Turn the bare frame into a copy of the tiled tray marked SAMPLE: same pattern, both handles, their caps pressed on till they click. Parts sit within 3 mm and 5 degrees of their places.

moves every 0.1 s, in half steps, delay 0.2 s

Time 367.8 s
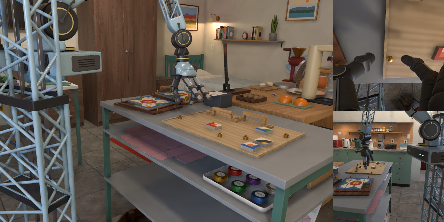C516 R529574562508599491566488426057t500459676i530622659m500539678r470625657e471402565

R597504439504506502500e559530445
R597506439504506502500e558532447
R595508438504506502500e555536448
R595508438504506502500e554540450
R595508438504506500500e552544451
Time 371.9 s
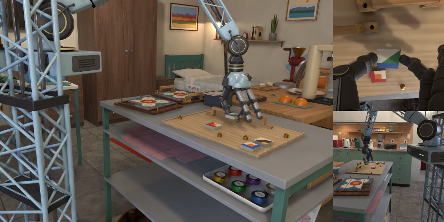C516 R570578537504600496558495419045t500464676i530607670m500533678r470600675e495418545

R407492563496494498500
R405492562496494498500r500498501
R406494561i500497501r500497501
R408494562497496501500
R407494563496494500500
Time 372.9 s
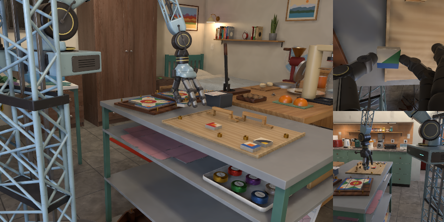C516 R519575570509599491566488426045t500464676i530595676m500533678r470595676e463401573

R406502561496494498500
R409502560496494498500
R410502558496496498500
R409504560498496499500
R409508560498494499500e432502538
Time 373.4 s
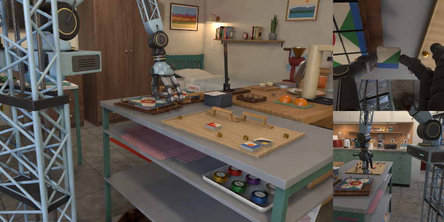C516 R494576587512599489569484430045t500464676i530594677m500533678r470595676e443399588

R411510556496494498500e436502534
R412510557496494498500
R415510556498494499500
R420512552498496499500
R437512541498496499500
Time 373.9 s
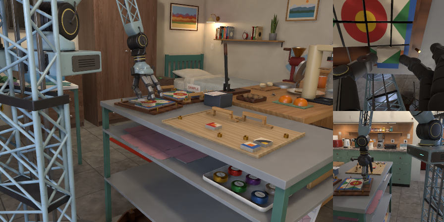C516 R470578603515598487572480434045t500464676i530594677m500533678r470595676e423401599

R457510529
R479504514
R494500503
hold
R500500500
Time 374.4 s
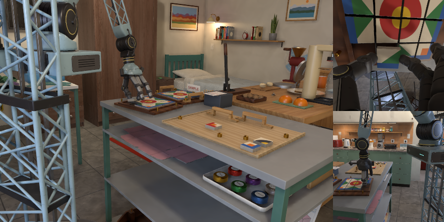C516 R460580610516598486573479435045t500464676i530594677m500533678r470595676e413403604

hold
R500504500
R500510500498500499500
R500514500
R500514500
R503512499
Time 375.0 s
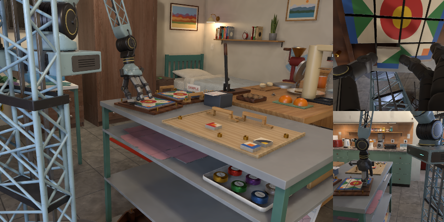C516 R460582610516598486573479436045t500464676i530594677m500533678r470595677e413405606

R502508501t500507498m500489497
R500504500t500503499m500495499
R498502499t500499500m500501500
hold
Rt500499500m500501500
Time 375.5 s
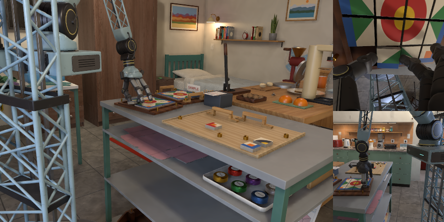C516 R460584610516598486573479436046t500464676i530594677m500533678r470595676e414406608

R500500500t500499500
Rt500498500i500506497m500502500r500505497
Rt500496500i500517491m500504500r500517491
Ri500519489m500504500r500520489
Ri500516490m500503500r500519488
